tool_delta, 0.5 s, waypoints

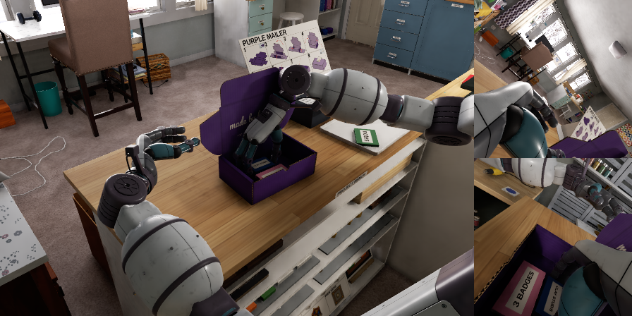R 68 617 870, -1 100 0, -84 -1 -55, 73, tips 21 10 153, 30 104 155, 6 104 154. L -127 473 772, 77 5 64, 64 -8 -76, 40, tips 21 -28 153, 30 -88 154, 6 -88 154. Base. Camera 652, 0 57 82, 100 0 0

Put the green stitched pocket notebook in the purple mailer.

R500499467500500500506t500498500i500504500m500504500 L500500500500500500501t500500500i500500500m500500500 B500500500
